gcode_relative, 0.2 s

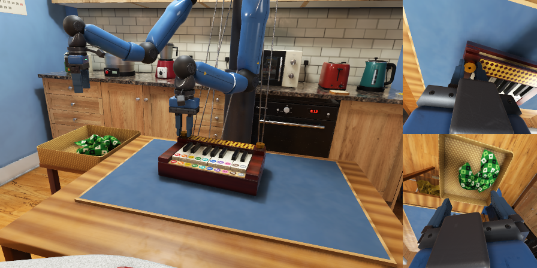R 622 -159 227, 0 0 -100, -50 -87 0, 94. L 399 224 108, 0 0 -100, -61 79 0, 27. Base. Camera 886 913 401, -60 -73 -33, -78 62 3

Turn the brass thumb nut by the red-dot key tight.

T2 G91 G1 X0.0 Y0.0 Z0.0 A0.1 B0.0 C-7.8 S41.6
